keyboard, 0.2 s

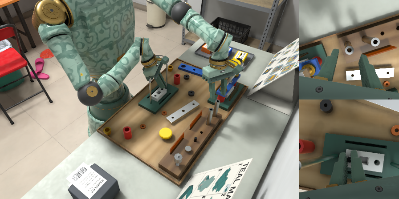R 33 747 837, 41 90 -12, -30 0 -95, 8. L 242 667 685, 8 97 -22, -93 0 -38, 38. Base. Camera 822, -3 71 70, 100 4 0

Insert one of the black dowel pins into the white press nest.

R> a1 w1 x8 L> f6 s4 q1
